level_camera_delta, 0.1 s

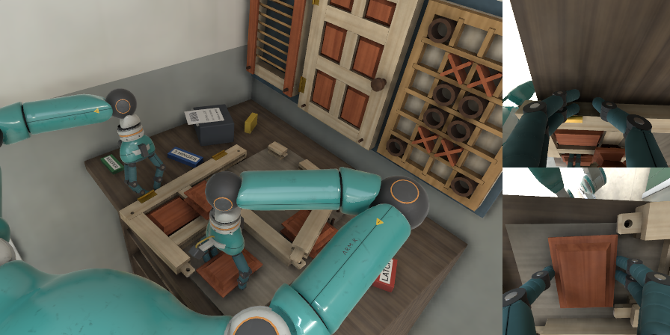R -15 713 494, 2 100 0, -71 1 70, 85, tips 0 -54 146, 12 48 147, -12 48 147. L -226 710 735, 24 94 -24, 70 0 72, 18, tips 0 18 146, 12 -17 147, -12 -17 146. Base. Camera 742, 4 65 76, 100 -6 0

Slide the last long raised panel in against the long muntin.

R497500504500500500485t500512500i500494500m500492500 L500500500500500500499t500500500i500500500m500500500 B500500500
